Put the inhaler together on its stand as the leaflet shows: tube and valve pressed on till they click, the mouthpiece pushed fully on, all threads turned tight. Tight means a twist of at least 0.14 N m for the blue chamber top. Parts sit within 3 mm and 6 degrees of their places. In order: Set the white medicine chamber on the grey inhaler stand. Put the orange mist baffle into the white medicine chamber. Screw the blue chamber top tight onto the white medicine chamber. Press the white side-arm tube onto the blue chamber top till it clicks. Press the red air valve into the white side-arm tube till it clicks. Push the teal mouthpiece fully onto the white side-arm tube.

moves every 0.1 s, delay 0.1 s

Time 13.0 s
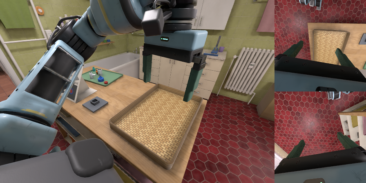C532 R599560202501600500433500574110e584504128 L515538309501600500433500574110e449516339 E548532

B514464477
B515463476
B515463476
B515462475
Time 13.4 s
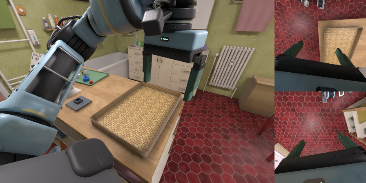C532 R599560202501600500433500574110e585504126 L515538309500600500433500574110e452516339 E548532

B515461475
B515461475
B515461475
B515461475
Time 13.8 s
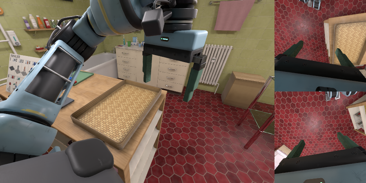C532 R599560202501600500433500574110e583504129 L515538309500600500433500574110e448516340 E548532

B515462475
B515464476
B514465477
B513467479
